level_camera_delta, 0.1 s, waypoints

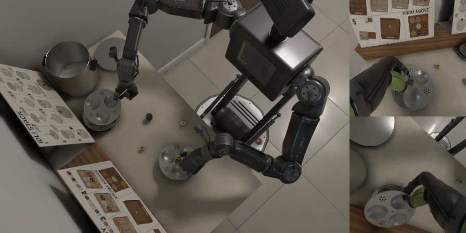R -216 1254 593, -58 71 -40, 57 70 42, 0, tips 16 36 123, 24 46 124, 7 47 124, -10 43 56, -22 42 51. L 50 1236 317, -38 87 32, 63 -1 78, 5, tips 15 -31 124, 16 -59 125, 7 -45 62, -10 -43 56, -22 -42 51. Base. Camera 1349, 2 93 37, 100 -2 0

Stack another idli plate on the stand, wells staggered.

R500501500500500500501t503528488i494487493m498490494r500500500l501499501 L500533500500500500495t501488497i502511496m500500501r501501500l501501500 B500500500
